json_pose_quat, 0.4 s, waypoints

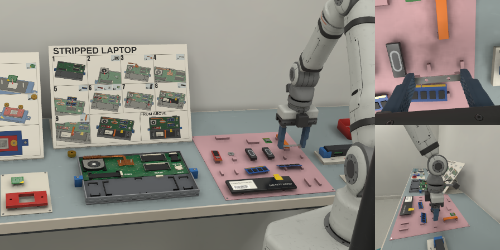R 511 -167 52, 0 0 -100, -26 -97 0, 61. Base. Camera -715 975 923, 75 -47 -46, -49 -87 8
{"arm": {"position": [0.511, -0.167, 0.052], "rotation": [0.001, -0.991, 0.131, -0.001], "gripper": 0.061}, "base": [0.000, 0.000, 0.000]}

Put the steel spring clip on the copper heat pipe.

{"arm": {"position": [0.558, -0.009, 0.074], "rotation": [0.001, -0.991, 0.131, 0.000], "gripper": 0.051}}
